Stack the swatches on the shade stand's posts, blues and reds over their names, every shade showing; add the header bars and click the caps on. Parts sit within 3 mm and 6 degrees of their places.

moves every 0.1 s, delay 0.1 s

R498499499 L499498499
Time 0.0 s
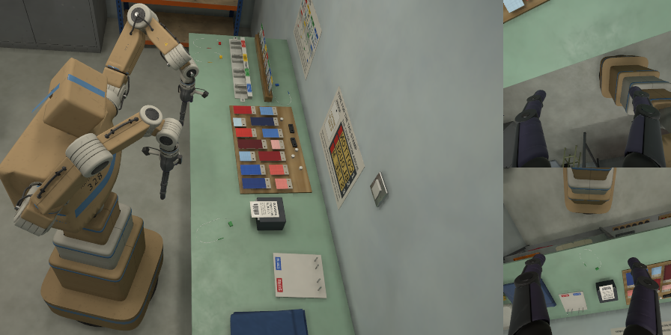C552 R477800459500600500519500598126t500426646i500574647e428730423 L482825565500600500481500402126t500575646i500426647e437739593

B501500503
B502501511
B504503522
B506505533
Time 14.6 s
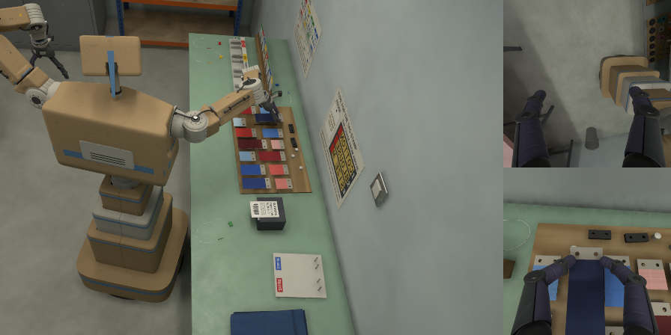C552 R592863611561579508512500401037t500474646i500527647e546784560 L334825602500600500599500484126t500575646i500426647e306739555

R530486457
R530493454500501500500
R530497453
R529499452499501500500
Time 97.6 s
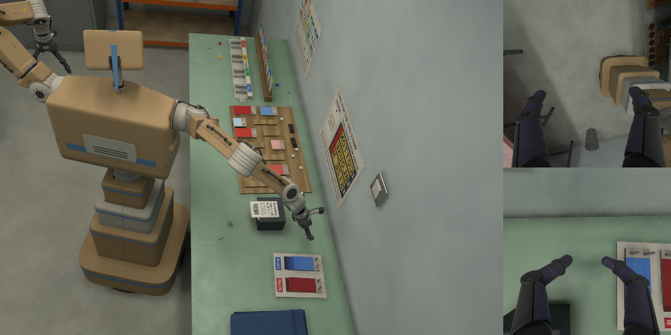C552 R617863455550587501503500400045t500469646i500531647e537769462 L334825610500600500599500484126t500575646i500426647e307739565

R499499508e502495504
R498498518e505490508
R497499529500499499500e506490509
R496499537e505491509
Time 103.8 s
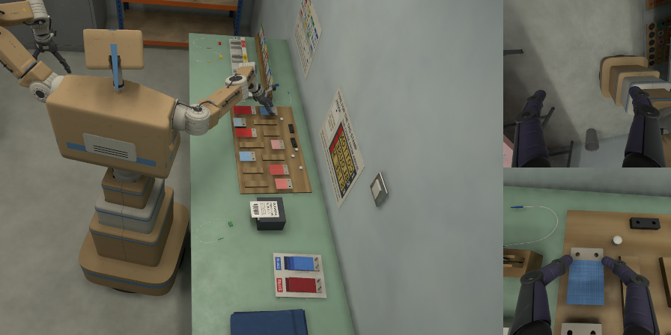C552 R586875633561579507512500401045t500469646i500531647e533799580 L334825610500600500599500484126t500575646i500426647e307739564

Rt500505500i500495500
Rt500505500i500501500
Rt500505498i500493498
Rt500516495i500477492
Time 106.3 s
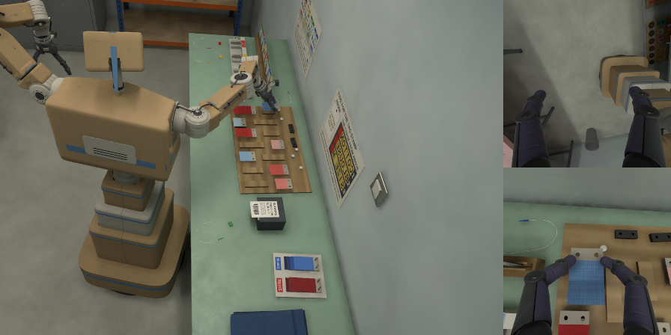C552 R587863629561579507511500401037t500475646i500528647e537791574 L335825608500600500599500484126t500575646i500426647e307739561

R502498490
R505498481
R510498472
R513499464
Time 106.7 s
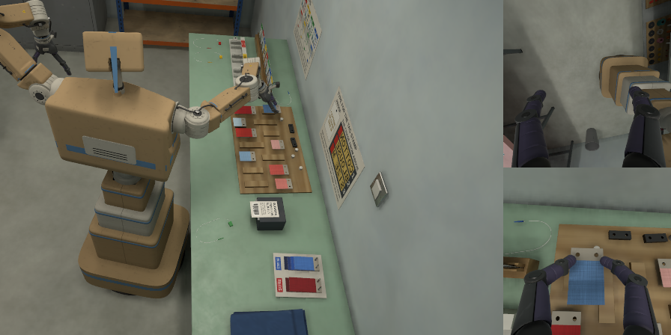C552 R589863624561579507512500401037t500475646i500528647e542790571 L335825608500600500599500484126t500575646i500426647e307739561

R515499456500501500500
R517498451e532492463 L500499499
R517498449e527487462
R517499447499501501500e525491459
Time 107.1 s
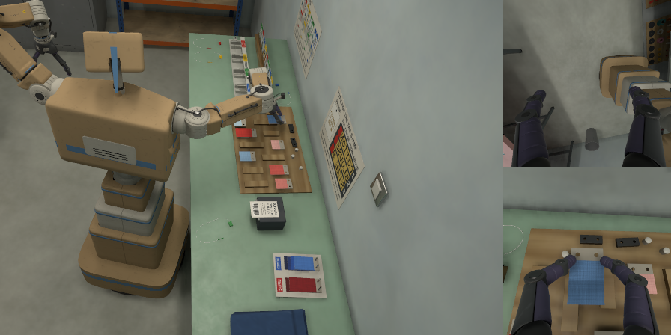C552 R595863605562578507511501401037t500475646i500528647e556787555 L335825608500600500599500484126t500575646i500426647e307739561

R517500448e523498457
R517499449500501500500
R516499448500501500500
R515499449
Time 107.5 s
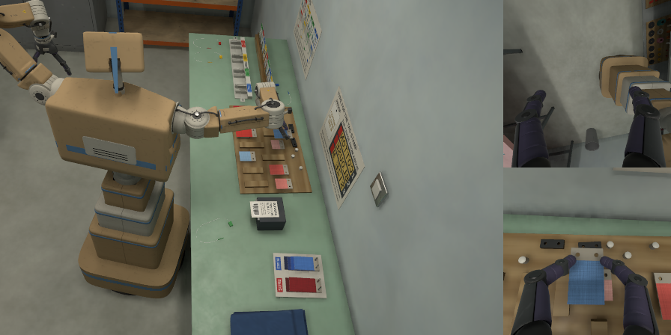C552 R601863582562579507510501400037t500475646i500528647e566785534 L335825608500600500599500484126t500575646i500426647e307739561

R515499449499501500500
R515498449
R515498447500501500500
R513499448
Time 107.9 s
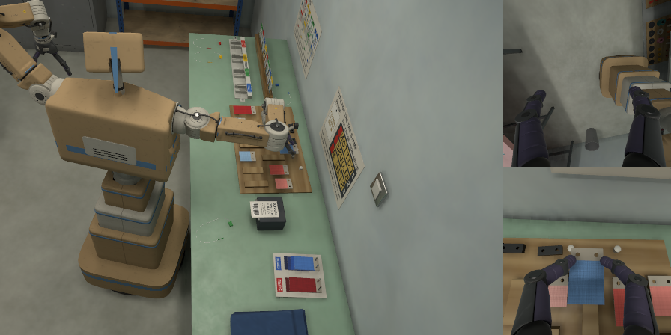C552 R607863560561579506509500400037t500475646i500528647e568789509 L335825608500600500599500484126t500575646i500426647e307739562

R512500447500501500500
R512498448
R512498447500501500500
R512498447
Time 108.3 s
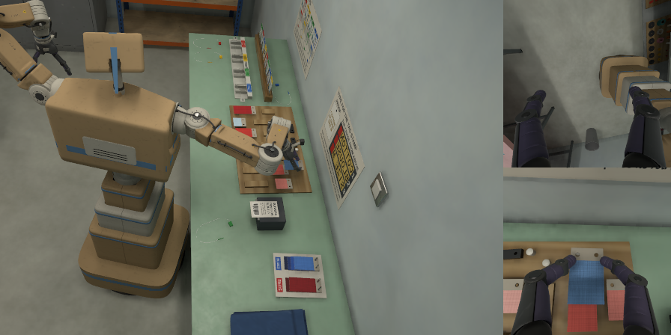C552 R611863537561579505508500400037t500475646i500528647e562794485 L335825608500600500599500484126t500575646i500426647e307739562

R511498448500501499500
R510498447500501499500
R509499447e469502463
R508499447500501500500e470501468
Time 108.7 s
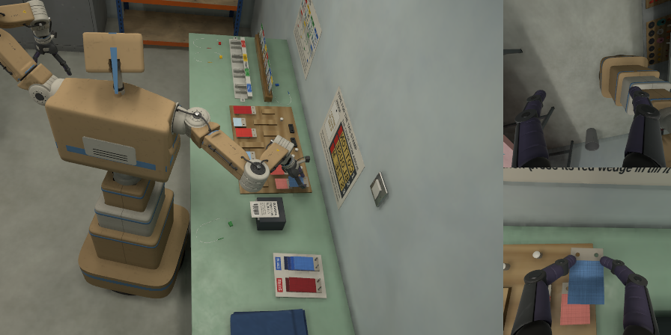C552 R615863514561579504506500400037t500475646i500528647e549795466 L335825608500600500599500484126t500575646i500426647e308739562

R507499446e473489472
R507499447e478475479
R507499447e481468485
R507498448501501499500e487471491
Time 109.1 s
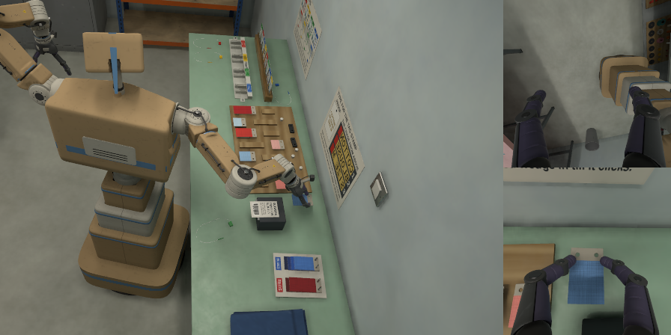C552 R617864490561579503506500400037t500475646i500528647e537790455 L335825608500600500599500484126t500575646i500426647e308739562

R506498447e489471495
R505498446e494475499
R505499446e498480502
R505499448500501499500e502486504
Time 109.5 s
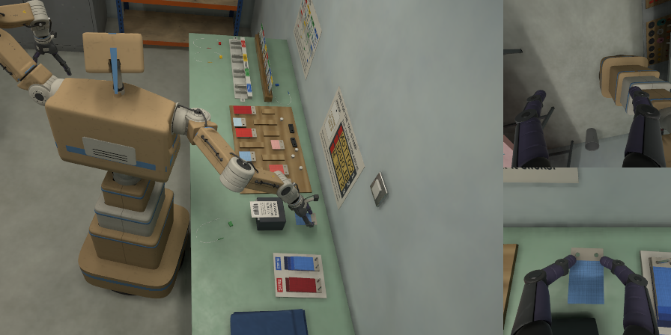C552 R619864467561579503505501400037t500475646i500528647e532777452 L335825607500600500599500484126t500575646i500426647e308739562

R505499447e504491505
R504499446500501500500e506497505
R504499446500501500500e505507502
R504500448
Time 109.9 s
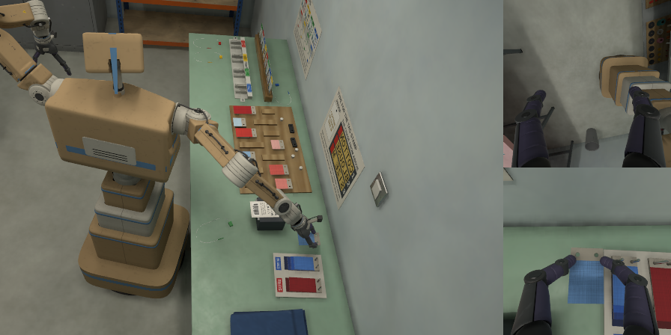C552 R620864444561579503504501400037t500475646i500528647e534773454 L335825607500600500599500484126t500575646i500426647e308739562

R503502458
R502504467
R501507477
R500507488
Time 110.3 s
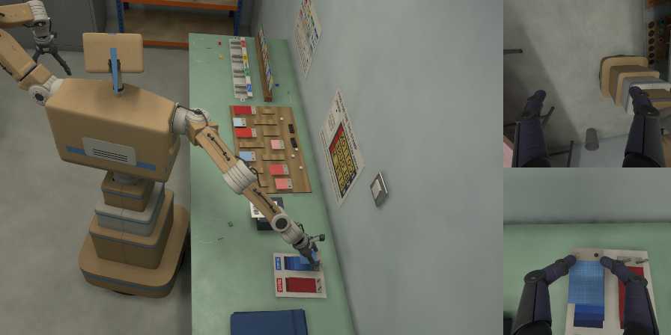C552 R621866427561579503503501400037t500475646i500528647e535782454 L335825607500600500599500484126t500575646i500426647e308739562

R499504496
R499500499499501500500
hold
hold
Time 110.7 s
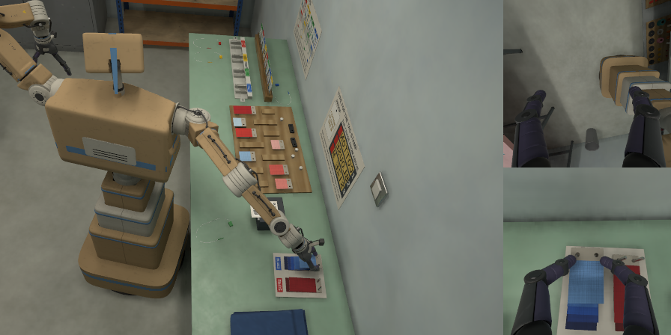C552 R621868425561579502503500400037t500475646i500528647e535785454 L335825607500600500599500484126t500575646i500426647e308739562

hold
hold
hold
R499499501
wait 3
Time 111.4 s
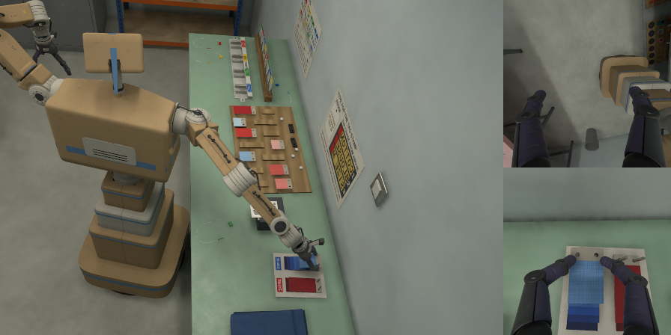C552 R621868425561579502502500400037t500475646i500528647e535785454 L335825607500600500599500484126t500575646i500426647e308739562

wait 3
R500498500500500501500
R500498501500501503500
R500498501500501504500
R499499500
R499501500
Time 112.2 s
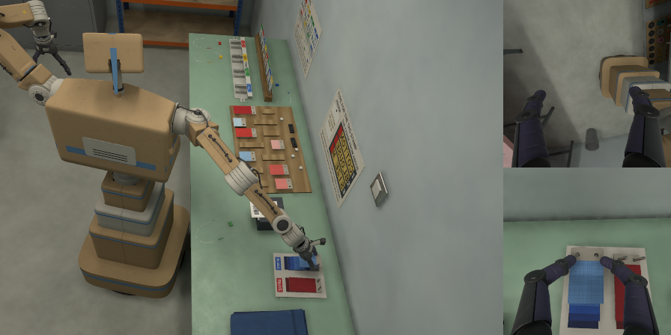C552 R621868425559581501502500400037t500475646i500528647e537785455 L335825607500600500599500484126t500575646i500426647e308739562

R499503500
R500504500
R500504501
R499504500
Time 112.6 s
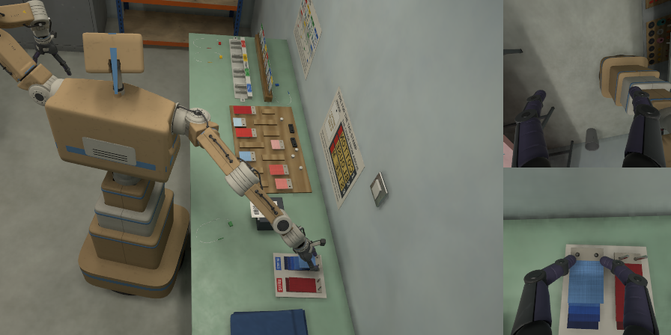C552 R621869425558581501502501400037t500475646i500528647e537786455 L335825607500600500599500484126t500575646i500426647e308739562

R499504500
R499504500
R500504500
R500504500
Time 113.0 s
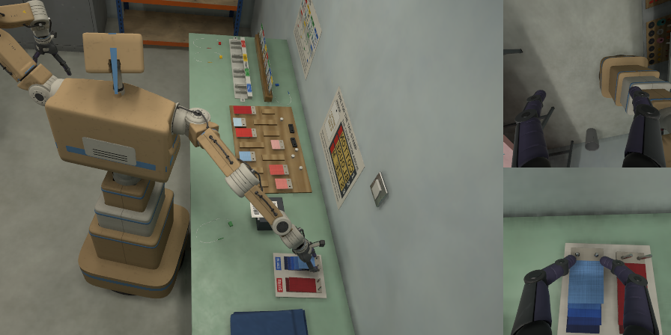C552 R621872425558581501502501400037t500475646i500528647e538788455 L335825607500600500599500484126t500575646i500426647e308739562

R499504500
R499504500
R499503500
R499501500
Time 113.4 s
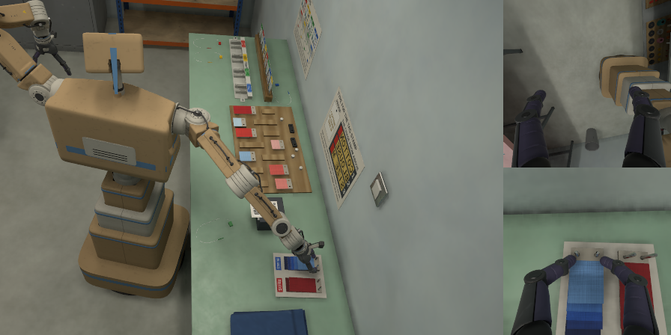C552 R621874425558581501502501400037t500475646i500528647e538790455 L335825607500600500599500484126t500575646i500426647e308739562

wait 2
Rt500526489i500460482
Rt500516494i500472490
Rt500502499i500492498
Rt500495500i500502500
Rt500494500i500503500
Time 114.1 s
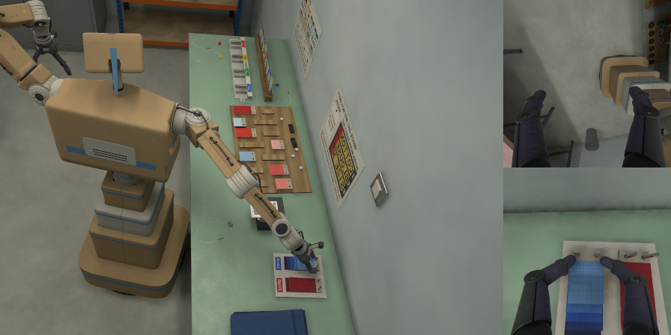C552 R621875425558581501502500400037t500474646i500528647e538791456 L335825607500600500599500484126t500575646i500426647e308739562

Rt500494500i500504500
Rt500497500
Rt500500501i500501500
R500495500t500501500
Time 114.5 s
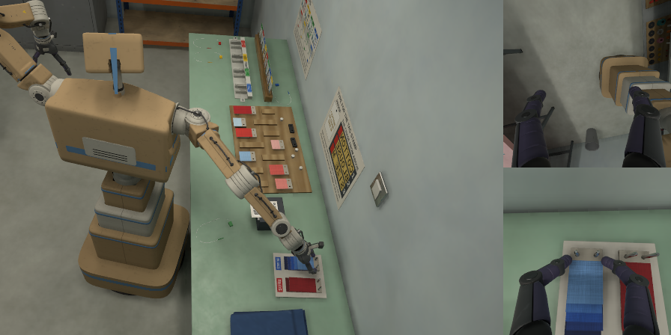C552 R621875425558581501502501400046t500468646i500530647e538791456 L335825607500600500599500484126t500575646i500426647e308739562

R500488500t500501500
R500480503
R501474511
R503475524
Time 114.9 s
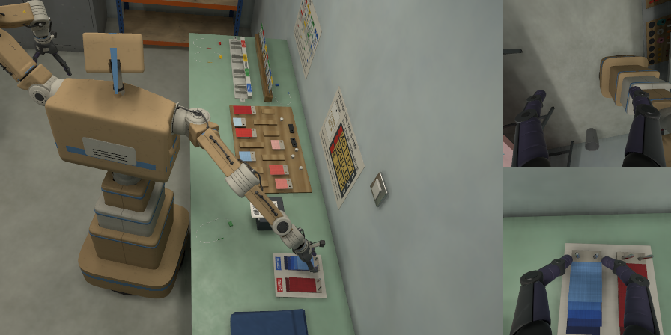C552 R621872425558581501502500400045t500469646i500531647e538787455 L335825607500600500599500484126t500575646i500426647e308739562

R503482540500499501500
R502491551
R501496554500499501500
R501498554e507485511
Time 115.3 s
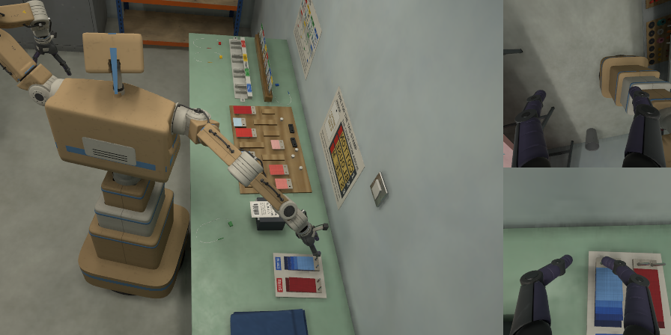C552 R623863441557582501502500400045t500469646i500531647e539773458 L335825607500600500599500484126t500575646i500426647e308739562

R500499555e508489511
R499499554500498501500e510491513
R498499554
R497499554
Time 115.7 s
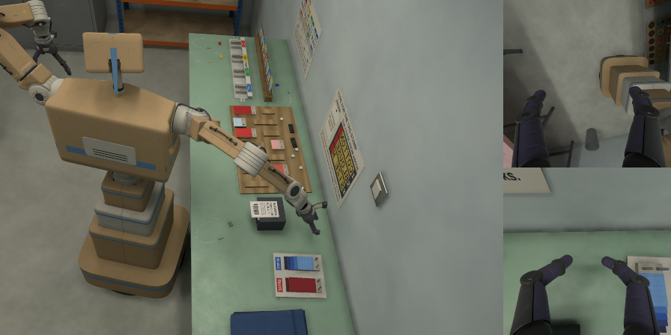C552 R624863465557582502503500400045t500469646i500531647e543767463 L335825607500600500599500484126t500575646i500426647e308739562

R496498554501499501500
R495498554
R493499553e513501517
R492499552500499501500e513504517
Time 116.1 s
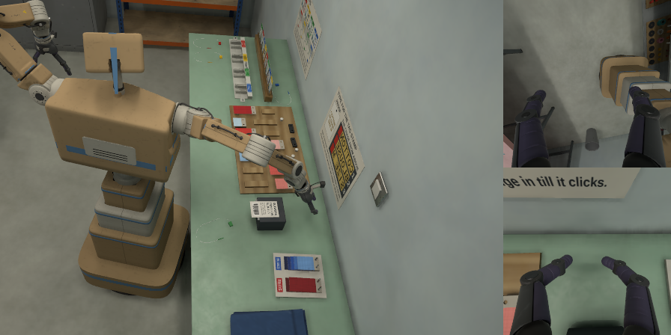C552 R624863489556583503505500400045t500469646i500531647e549765471 L335825608500600500599500484126t500575646i500426647e308739562

R490498552e514505519
R488498552e514507520
R487498552500499500500
R486499551500499501500
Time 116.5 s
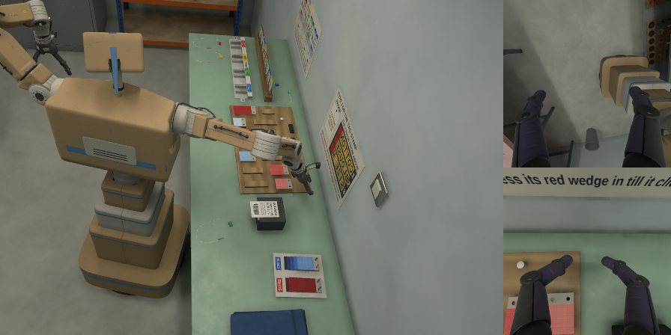C552 R621863512555584503506500400045t500469646i500531647e555767479 L335825608500600500599500484126t500575646i500426647e308739562

R484499550500499501500
R482499549
R479498550
R478498549500499501500
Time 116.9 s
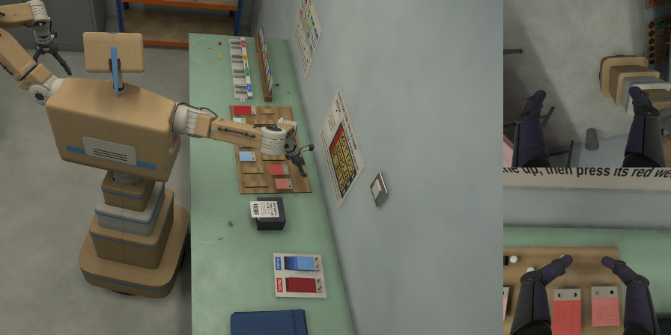C552 R616863535554584504507500400045t500469646i500531647e562773490 L335825608500600500599500484126t500575646i500426647e308739562

R478499548
R479499543
R485498528
R489498517
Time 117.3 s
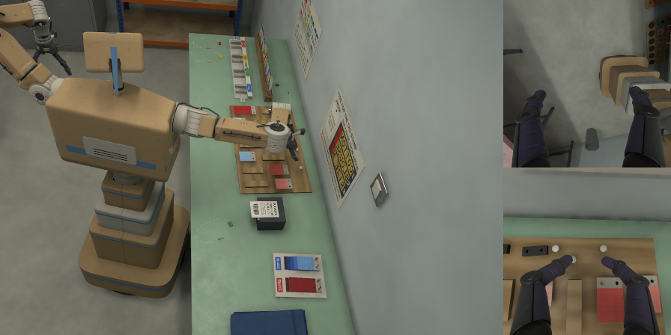C552 R608863556553585505508500400045t500469646i500531647e567784503 L335825608500600500599500484126t500575646i500426647e307739562

R492498512500499500500
R492499512
R491500513
R491500514e500509518
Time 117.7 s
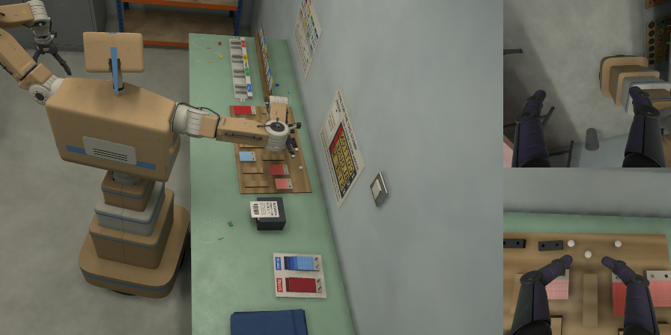C552 R604863563553585505509500400045t500469646i500531647e568788509 L335825608500600500599500484126t500575646i500426647e307739562

R490499514e500505519
R490498515500500500500e499494520 Le500500502
R490498515e499492522
R490496517e498492523
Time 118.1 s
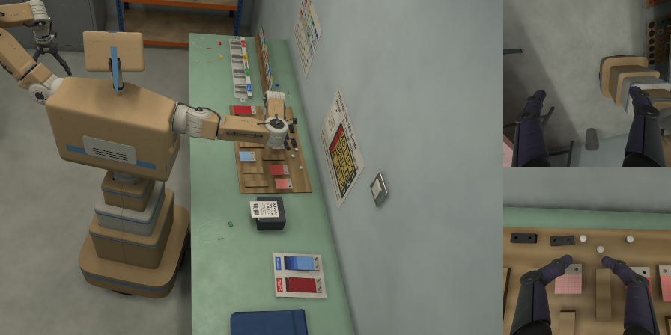C552 R601864569552585505509500400045t500469646i500531647e568790516 L335825608500600500599500484126t500575646i500426647e307739562

R490496517500500500500e497493522 Le501501501
R488498517e496495523
R481499526e493493534
R473499537500499501500e486488546
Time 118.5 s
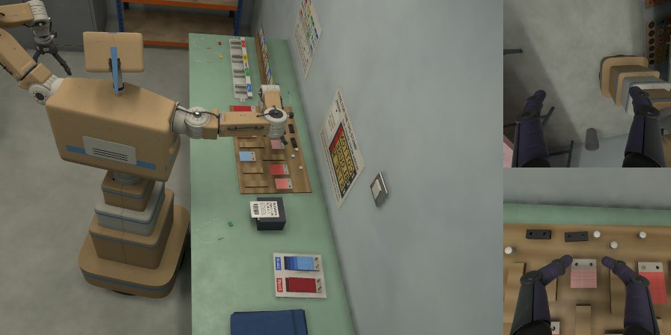C552 R597863578552585505509500400045t500469646i500531647e567787526 L335825608500600500599500484126t500575646i500426647e307740562

R468498543e480483553
R468498543500499501500e475484552
R467497543e470487551
R467498541e468493545
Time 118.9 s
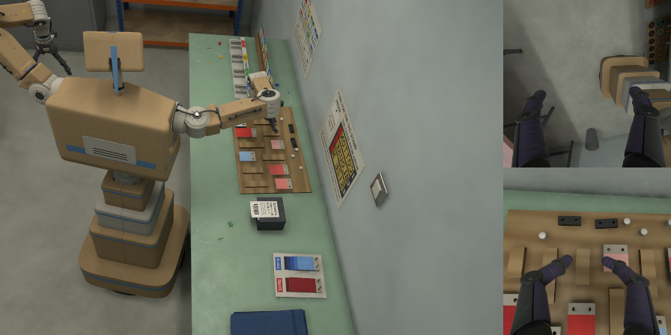C552 R585863596551586505510500401045t500469646i500531647e560781547 L335825608500600500599500484126t500575646i500426647e307739562

R466498541500499501500e464495543
R466500542e460499541
R467502540
R466506539501499501500
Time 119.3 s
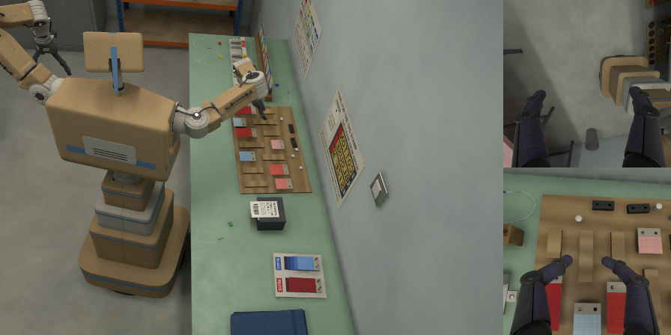C552 R572863615551586505511500401045t500469646i500531647e546778566 L335825608500600500599500484126t500575646i500426647e307740561

R472512531
R479516521
R486515511500499500500
R492512503
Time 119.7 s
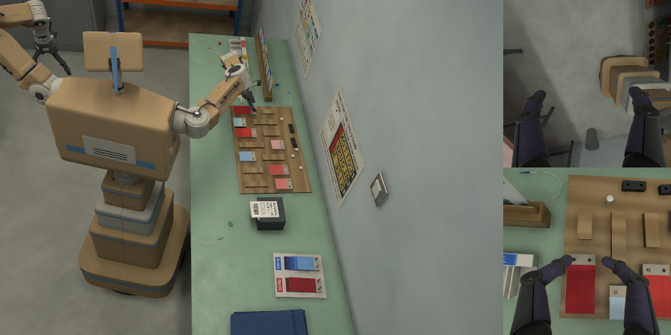C552 R561868630550587506511500401045t500469646i500531647e531784578 L335825608500600500599500484126t500575646i500426647e307740561

R497507499
hold
hold
hold
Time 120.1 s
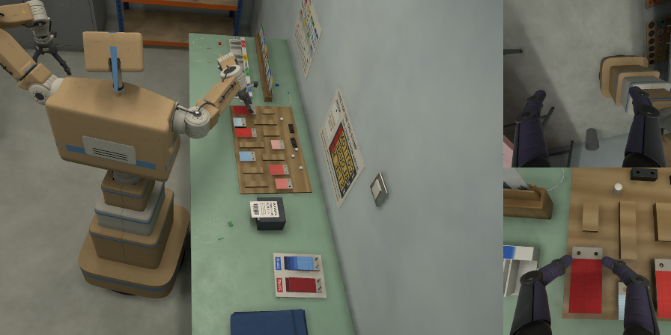C552 R558872631550587506512500401045t500469646i500531647e528787580 L335825608500600500599500484126t500575646i500426647e307740561

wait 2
R501498497
hold
R501499498
R501499498
hold
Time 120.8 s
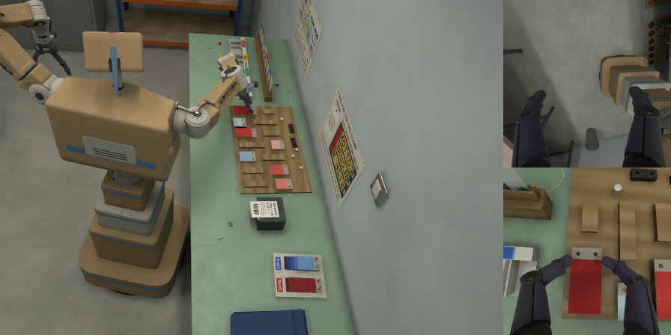C552 R559872631550587506512500401045t500469646i500531647e529787580 L335825608500600500599500484126t500575646i500426647e307740561

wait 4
R500503499
R500507499
R500506499
R500503499
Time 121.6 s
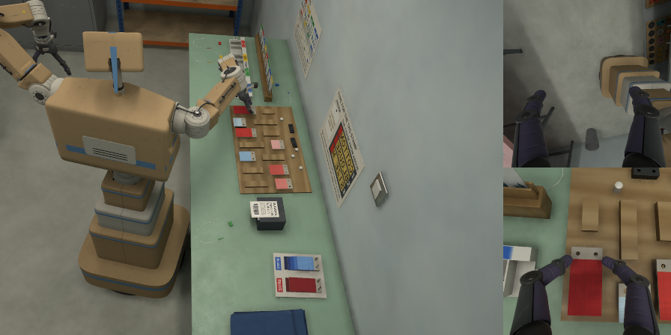C552 R559874631550587506512500401045t500469646i500531647e528788580 L335825608500600500599500484126t500575646i500426647e307740561

R500501498
hold
hold
hold
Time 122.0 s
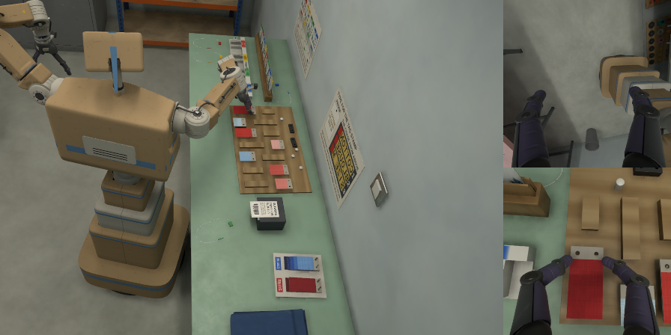C552 R559875631550587506512500401045t500469646i500531647e528789580 L335825608500600500599500484126t500575646i500426647e307740561

Rt500505500i500495500
hold
Rt500505500i500495500
Rt500505500i500501500
Rt500505499i500492498
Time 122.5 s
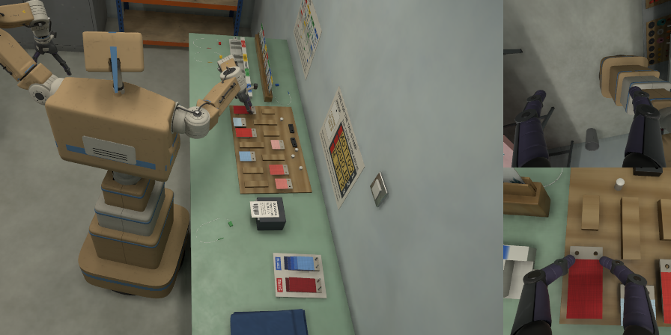C552 R559875631550587506512500401037t500473646i500527647e528789580 L335825608500600500599500484126t500575646i500426647e307740561

Rt500515495i500476492
Rt500524490i500462483
Rt500528488i500458480
R500496499
R500491499
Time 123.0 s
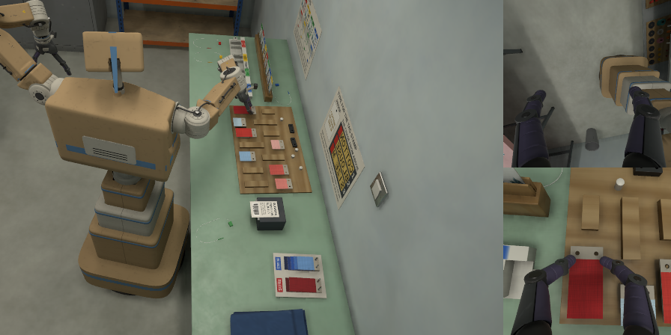C552 R559875631550587506512500401037t500474646i500528647e528789580 L335825608500600500599500484126t500575646i500426647e307740561

R500485498
R500479498
R501477498
R501479498
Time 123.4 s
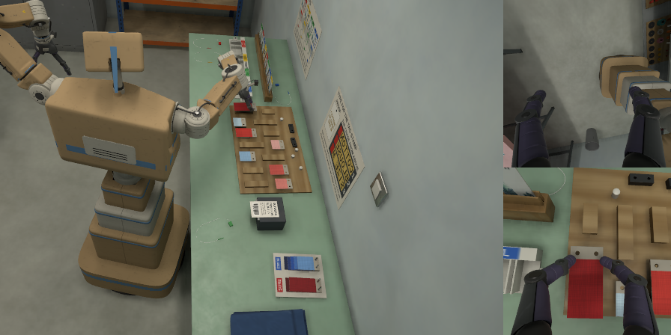C552 R559868631550586506512500401037t500474646i500528647e529785579 L335825608500600500599500484126t500575646i500426647e307740561

R500485499
R500492498
hold
hold
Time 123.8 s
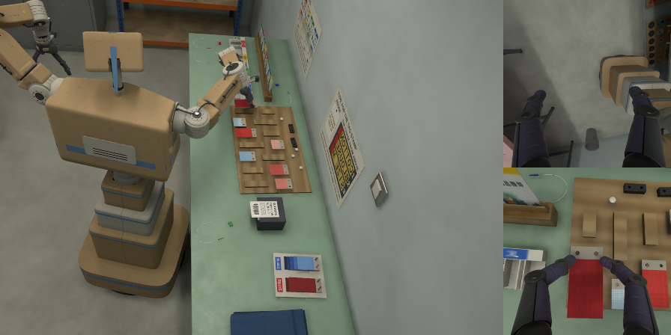C552 R559863631550587506512500401037t500474646i500528647e530782579 L335825608500600500599500484126t500575646i500426647e307740561

hold
B496499500
B486496500
R500498497 B472493500
B459490500
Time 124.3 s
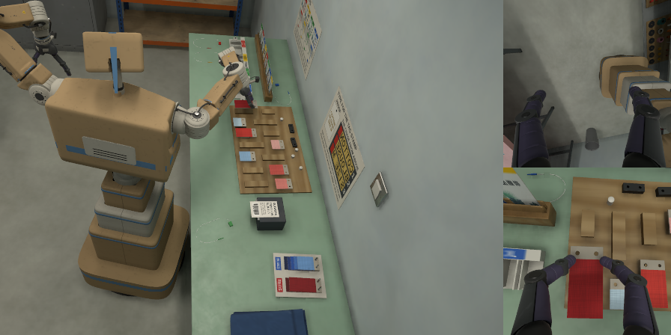C552 R559864629550587506512499401037t500474646i500528647e530782576 L335825606500600499599500484126t500575646i500426647e307740558

B451487500
B446486500
B448487500
B454488500
